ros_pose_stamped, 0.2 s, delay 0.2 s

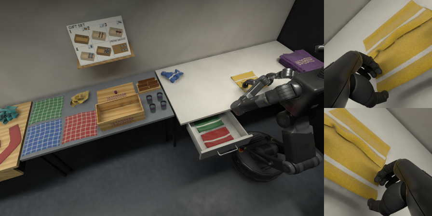R 392 -103 850, 3 -1 -100, 100 0 3, 38, tips 15 20 124, 21 73 125, 4 73 125, -12 73 122, -27 76 109. L 392 91 845, 5 0 -100, -100 -1 -5, 38, tips 15 -20 125, 22 -73 125, 4 -73 126, -12 -73 121, -28 -76 109. Base. Camera -500 1153 2004, 63 -16 -76, -31 -95 -6
right_pose: {position: {x: 0.3916, y: -0.1034, z: 0.8496}, orientation: {x: 0.708, y: 0.706, z: 0.010, w: 0.014}}
right_gripper: {position: 0.0379}
right_thumb: {thumb_x: 0.0152, thumb_y: 0.0201, thumb_z: 0.1245}
right_index: {index_x: 0.0208, index_y: 0.0728, index_z: 0.1252}
right_middle: {middle_x: 0.0038, middle_y: 0.0734, middle_z: 0.1251}
right_ring: {ring_x: -0.0124, ring_y: 0.0734, ring_z: 0.1216}
right_little: {little_x: -0.0275, little_y: 0.0756, little_z: 0.1094}
left_pose: {position: {x: 0.3915, y: 0.0912, z: 0.8450}, orientation: {x: -0.709, y: 0.705, z: -0.017, w: 0.016}}
left_gripper: {position: 0.0378}
left_thumb: {thumb_x: 0.0151, thumb_y: -0.0201, thumb_z: 0.1247}
left_index: {index_x: 0.0215, index_y: -0.0730, index_z: 0.1254}
left_middle: {middle_x: 0.0042, middle_y: -0.0728, middle_z: 0.1255}
left_ring: {ring_x: -0.0123, ring_y: -0.0732, ring_z: 0.1214}
left_little: {little_x: -0.0278, little_y: -0.0757, little_z: 0.1092}
base: {forward: 0.0000, left: 0.0000, turn_left: 0.000}

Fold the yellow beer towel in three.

right_pose: {position: {x: 0.3917, y: -0.1033, z: 0.8496}, orientation: {x: 0.708, y: 0.706, z: 0.010, w: 0.014}}
right_gripper: {position: 0.0378}
right_thumb: {thumb_x: 0.0152, thumb_y: 0.0202, thumb_z: 0.1245}
right_index: {index_x: 0.0208, index_y: 0.0731, index_z: 0.1251}
right_middle: {middle_x: 0.0039, middle_y: 0.0732, middle_z: 0.1250}
right_ring: {ring_x: -0.0124, ring_y: 0.0735, ring_z: 0.1216}
right_little: {little_x: -0.0281, little_y: 0.0751, little_z: 0.1090}
left_pose: {position: {x: 0.3888, y: 0.0910, z: 0.8426}, orientation: {x: -0.709, y: 0.705, z: -0.018, w: 0.019}}
left_thumb: {thumb_x: 0.0151, thumb_y: -0.0202, thumb_z: 0.1248}
left_index: {index_x: 0.0212, index_y: -0.0740, index_z: 0.1255}
left_middle: {middle_x: 0.0043, middle_y: -0.0728, middle_z: 0.1255}
base: {forward: 0.0001, left: 0.0000, turn_left: 0.000}
